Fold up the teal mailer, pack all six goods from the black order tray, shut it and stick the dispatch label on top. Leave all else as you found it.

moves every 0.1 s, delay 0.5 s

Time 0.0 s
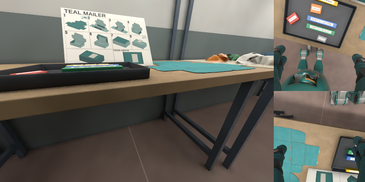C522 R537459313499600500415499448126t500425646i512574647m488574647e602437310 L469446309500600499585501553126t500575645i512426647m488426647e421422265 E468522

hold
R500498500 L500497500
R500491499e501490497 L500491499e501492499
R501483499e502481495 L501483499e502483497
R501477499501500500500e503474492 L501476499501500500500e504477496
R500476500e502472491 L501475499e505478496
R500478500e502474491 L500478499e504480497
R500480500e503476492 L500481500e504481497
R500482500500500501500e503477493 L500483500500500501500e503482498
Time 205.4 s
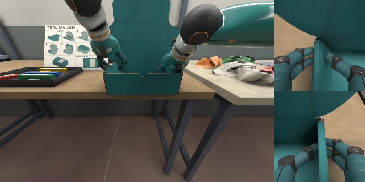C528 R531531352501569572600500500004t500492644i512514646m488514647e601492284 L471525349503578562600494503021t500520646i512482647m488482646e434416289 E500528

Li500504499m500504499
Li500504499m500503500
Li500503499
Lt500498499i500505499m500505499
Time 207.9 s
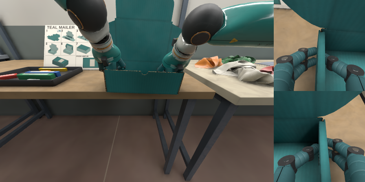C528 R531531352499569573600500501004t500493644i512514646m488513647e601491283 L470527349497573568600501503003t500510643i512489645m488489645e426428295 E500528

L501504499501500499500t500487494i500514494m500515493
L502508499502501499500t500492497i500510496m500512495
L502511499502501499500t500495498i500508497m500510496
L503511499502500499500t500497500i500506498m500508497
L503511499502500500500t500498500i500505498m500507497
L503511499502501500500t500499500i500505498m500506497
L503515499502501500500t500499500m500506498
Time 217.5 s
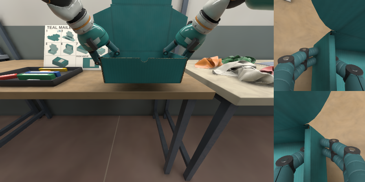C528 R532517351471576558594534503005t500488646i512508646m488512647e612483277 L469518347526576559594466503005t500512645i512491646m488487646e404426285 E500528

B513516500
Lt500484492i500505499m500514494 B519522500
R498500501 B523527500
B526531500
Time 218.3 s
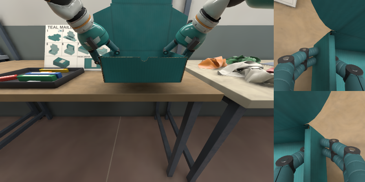C528 R532516351471576558594534503005t500488646i512508646m488512647e610483279 L469517347525576559594467503005t500512645i512491646m488487646e403426287 E500528

B525530500
B521525500
B517520500
B512514500
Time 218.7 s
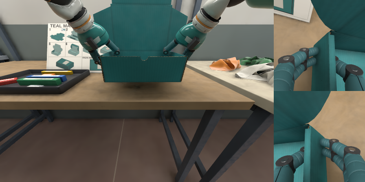C528 R532516351471576558594534503005t500488646i512508646m488512647e612483277 L469518347526576559594466503005t500512645i512491646m488487646e404426285 E500528

B507508500
hold
hold
hold
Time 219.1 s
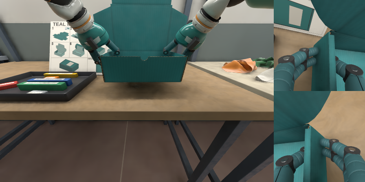C528 R532516351471576558594534503005t500488646i512508646m488512647e612483277 L470518347526577559594466503005t500512645i512491646m488487646e405426285 E500528

hold
Rt500518490i500496499
hold
hold
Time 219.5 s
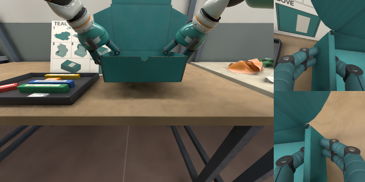C528 R532516351471576558594534503005t500488646i512508646m488512647e612483277 L469518347526576559594466503005t500512645i512491646m488487646e405426285 E500528

R497504489500500500500 L497505490500500500500
R493509478 L493510480
R491512473500501501500 L490512475500501499500
R491513473 L491513475t500483491i500504499m500514495
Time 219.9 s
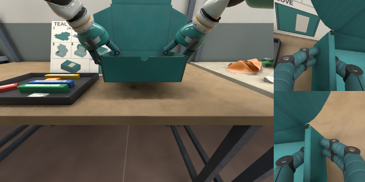C528 R532516351471576558594534503005t500488646i512508646m488512647e612483278 L469518347526576559594466503005t500512645i512491646m488487646e404426285 E500528

R494514481500501501500 L494514482
R497516489 L497515490
R498516495 L499516497
R499514498 L500515499
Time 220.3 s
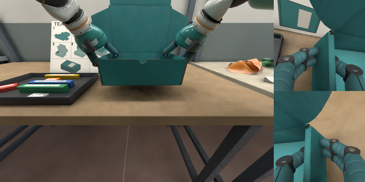C528 R530519345471576558594533503005t500488646i512508646m488512647e613485276 L468520341525577559594467502005t500512645i512491646m488488646e400429284 E500528

R500508500 L500508500
L500502500
hold
hold
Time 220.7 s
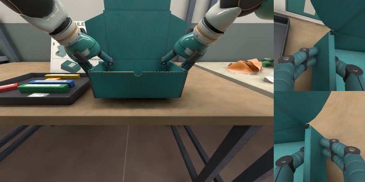C528 R528525338472576558594533502005t500488646i512508646m488512647e613489274 L465527335526577559594467502005t500512645i512491646m488487646e397434285 E500528

Rt500510496i500498500m500492498 Lt500491496i500502499m500507497
Rt500501500i500499500m500499500 Lt500499500i500501500m500501500
Rt500498500i500501500m500501500 Lt500502500i500498500m500499500
Rt500497500i500503500m500503500 Lt500503500i500497500m500497500
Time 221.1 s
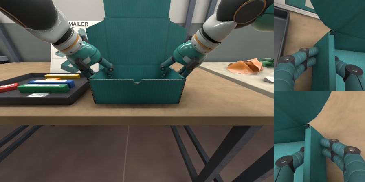C528 R528528338472576558594533502005t500488645i512508646m488512647e613491274 L465530335526577559594467501005t500512645i512491646m488487646e397436285 E500528

Rt500497499i500504499m500504499 Lt500503499i500496500m500496500
Rt500493499i500510500m500508500 Lt500508500i500490500m500492500
Rt500486499i500517500m500515499 Lt500514500i500484500m500485500
Rt500488500m500512500 Lm500489500
Lm500494500
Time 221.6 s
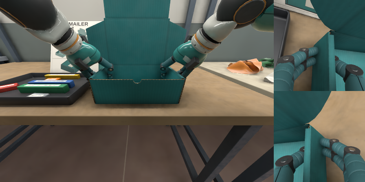C528 R528528338472576558594533502008t500486646i512509646m488513647e613491274 L465530335526577559594467502008t500513646i512490646m488486646e397436285 E500528

hold
hold
hold
R500494499499500500500 L500494498
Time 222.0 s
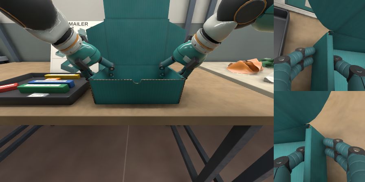C528 R528528338471576558594534502029t500476645i512521646m488523647e613491273 L465530335526576559594466502030t500524646i512478646m488475646e396436285 E500528

R500482496497500499500 L500482495500501501500
R500472493495500498500 L500472493500501502500
R500467491494500498500 L499467491499501502500
R503468490492502500500 L492468489500501499500
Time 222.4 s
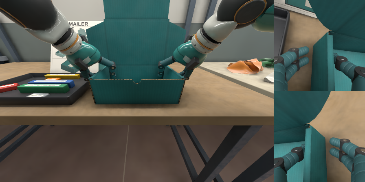C528 R528528338471576558594534502040t500471646i512528646m488528647e613491273 L465530335526577559594466502040t500529646i512472646m488472646e396436285 E500528

R508472489488507503500 L480472489502500494500
R512480489485511505500 L467480488504498489500
R514487490483514507500e506486497 L457486487505497485500
R516490491482516508500 L453490486506496484500
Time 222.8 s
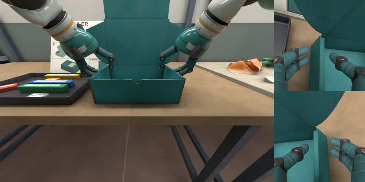C528 R528520335473579554595532500040t500471646i512528646m488528647e613486276 L465521332526577558595468501040t500529646i512472646m488472646e396430282 E500528

R517491491481517508500 L453492486506496483500
R517493490481517509500 L459493488505497485500
R518493490482517509500 L468494491504498489500
R518492491482516508500 L480496495502499493500
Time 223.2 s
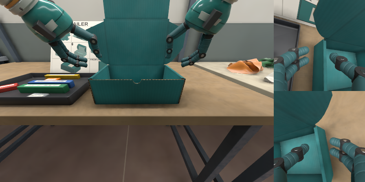C528 R532509330473587542592536483040t500471646i512528646m488528647e613478277 L455510327534571562590457501040t500529646i512472646m488472646e383426268 E500528

R517492491482516508500
R517493491482516508500 L498500501
R517493490482516508500
R518492490482516508500
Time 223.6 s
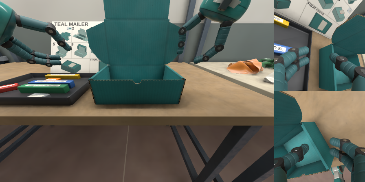C528 R540505325469592521576538447040t500471646i512528646m488528647e618474273 L436506321546554570576435500040t500529646i512472646m488472646e361442233 E500528

R518492490482517508500
R517493490483516508500
R516493490483515508500
R514494491485513507500
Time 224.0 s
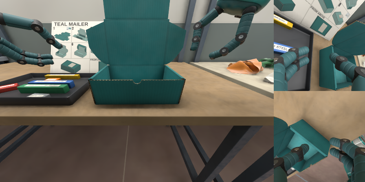C528 R547502321461592507558530424040t500471646i512528646m488528647e621472270 L434505321548553570574433500040t500529646i512472646m488472646e361443230 E500528

R511496494488511505500
R507498496493507503500
R503499498
hold
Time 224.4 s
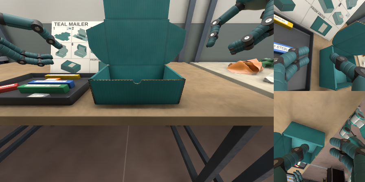C528 R554498316450586493534513407040t500471646i512528646m488528647e626470263 L434505321548553570574433500040t500529646i512472646m488472646e361444230 E500528

hold
hold
hold
hold
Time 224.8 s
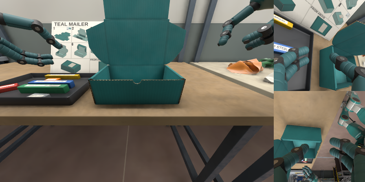C528 R558496313443581488520500402040t500471646i512528646m488528647e629468258 L434505321548553570574433500040t500529646i512472646m488472646e361443230 E500528

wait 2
L500499500
L501497501501500499500
L504494502502501497500
L508490503503503496500
L511486504503504494500
L514483503503506493500
L517480501503508492500
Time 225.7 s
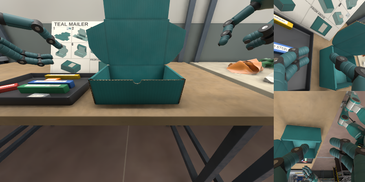C528 R558496313443581488521500402040t500471646i512528646m488528647e629469258 L434505321548553570574433500040t500529646i512472646m488472646e361443230 E500528

L520479499503509492500
L522479496502511492500
L524480492500514492500
L524483488497515494500
